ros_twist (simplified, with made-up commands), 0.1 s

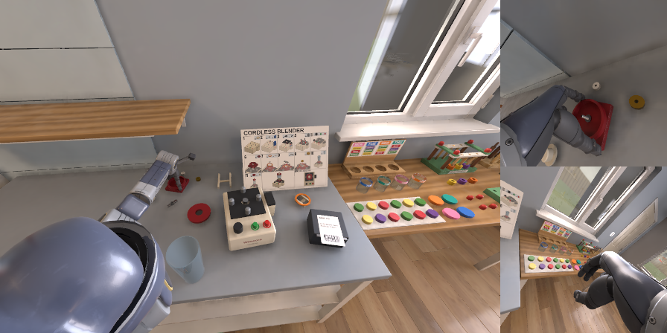R 477 -319 339, 34 -3 -94, 94 -8 34, 26, tips 15 26 125, 24 68 126, 6 67 125, -10 40 66, -21 39 60. L 480 680 32, 0 0 -100, -43 -90 0, 96, tips 15 11 123, 23 -100 126, 6 -104 126, -10 -40 66, -22 -39 60. Base. Head 30 39. Camera 107 43 656, 67 38 -64, 50 -87 0

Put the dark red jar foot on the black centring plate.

right_twist: {linear: {x: 0.000, y: 0.000, z: 0.000}, angular: {x: 0.00, y: 0.00, z: 0.00}}
right_gripper: {position: 0.027}
right_thumb: {thumb_x: 0.000, thumb_y: 0.000, thumb_z: 0.000}
right_index: {index_x: 0.000, index_y: 0.000, index_z: 0.000}
right_middle: {middle_x: 0.000, middle_y: 0.000, middle_z: 0.000}
right_ring: {ring_x: 0.000, ring_y: 0.000, ring_z: 0.000}
right_little: {little_x: 0.000, little_y: 0.000, little_z: 0.000}
left_twist: {linear: {x: 0.000, y: 0.000, z: 0.000}, angular: {x: 0.00, y: 0.00, z: 0.00}}
left_gripper: {position: 0.086}
left_thumb: {thumb_x: 0.000, thumb_y: -0.010, thumb_z: 0.000}
left_index: {index_x: 0.000, index_y: 0.010, index_z: 0.010}
left_middle: {middle_x: 0.000, middle_y: 0.010, middle_z: 0.000}
left_ring: {ring_x: 0.000, ring_y: 0.000, ring_z: 0.000}
left_little: {little_x: 0.000, little_y: 0.000, little_z: 0.000}
cmd_vel: {linear: {x: 0.000, y: 0.000}, angular: {z: 0.00}}
head: {pan: 0.00, tilt: 0.00}
